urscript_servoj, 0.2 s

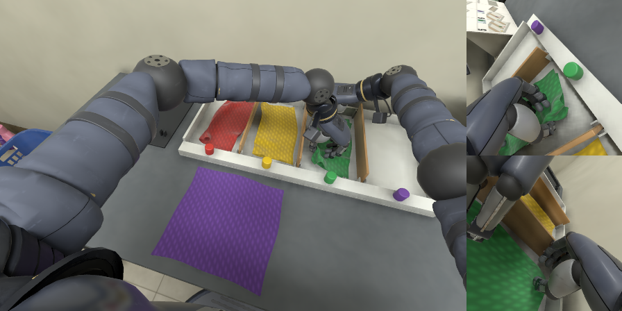R joints 77 3 -61 14 106 -69 -100, 732 -57 29, 26 16 -95, -5 99 15, 25, tips 15 27 124, 21 67 125, 4 67 126, -12 67 122, -28 69 109. L joints 86 10 -96 74 93 -53 -29, 574 -74 30, 16 16 -97, -5 99 15, 25, tips 15 -27 124, 21 -67 125, 4 -67 125, -13 -67 121, -28 -69 109. Torso joints 593. Base. Head 20 52. Camera 121 25 511, 58 21 -79, 34 -94 0
servoj([1.3503, 0.0485, -1.0571, 0.2383, 1.8587, -1.2063, -1.7429]) # right
rq_move(188) # right
set_thumb([0.015, 0.027, 0.124]) # right
set_index([0.021, 0.067, 0.125]) # right
set_middle([0.004, 0.067, 0.126]) # right
set_ring([-0.012, 0.067, 0.122]) # right
set_little([-0.028, 0.069, 0.109]) # right
servoj([1.4990, 0.1814, -1.6791, 1.2876, 1.6149, -0.9217, -0.5061]) # left
rq_move(188) # left
set_thumb([0.015, -0.027, 0.124]) # left
set_index([0.021, -0.067, 0.125]) # left
set_middle([0.004, -0.067, 0.125]) # left
set_ring([-0.013, -0.067, 0.121]) # left
set_little([-0.028, -0.069, 0.109]) # left
set_torso([0.593])
set_base([0.000, 0.000, 0.0000])
set_head([0.3484, 0.9076])

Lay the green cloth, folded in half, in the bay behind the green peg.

servoj([1.3504, 0.0665, -1.0600, 0.2828, 1.8511, -1.2060, -1.7112]) # right
rq_move(182) # right
set_thumb([0.015, 0.026, 0.124]) # right
set_index([0.021, 0.068, 0.125]) # right
set_middle([0.004, 0.069, 0.125]) # right
set_ring([-0.012, 0.068, 0.122]) # right
set_little([-0.028, 0.070, 0.109]) # right
servoj([1.5083, 0.1829, -1.6727, 1.2930, 1.6186, -0.9315, -0.5020]) # left
rq_move(183) # left
set_thumb([0.015, -0.026, 0.124]) # left
set_index([0.021, -0.068, 0.125]) # left
set_middle([0.004, -0.068, 0.125]) # left
set_ring([-0.013, -0.068, 0.121]) # left
set_little([-0.028, -0.070, 0.109]) # left
